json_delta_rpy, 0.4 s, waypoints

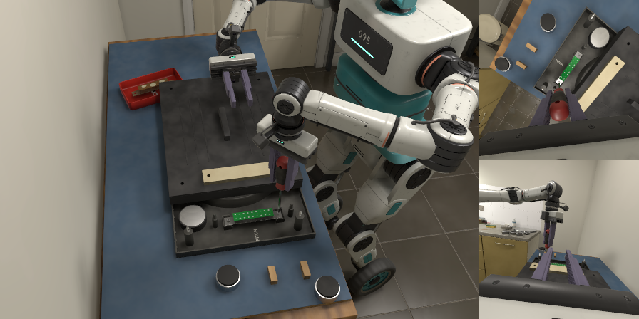R 489 -30 225, 27 96 -6, 96 -27 0, 32. L 500 214 170, 0 0 -100, 46 -89 0, 32. Base. Camera 901 807 1020, -30 -61 -74, -90 43 1

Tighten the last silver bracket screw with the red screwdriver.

{"right": {"position": {"x": 0.1, "y": -0.5, "z": 0.2}}, "left": {"position": {"x": -1.8, "y": 1.4, "z": -3.7}, "rotation": {"roll": 0.0, "pitch": 0.1, "yaw": 43.2}, "grip": 0.14}, "base": {"forward": 0.0, "left": -0.1, "turn_left": 0.0}}
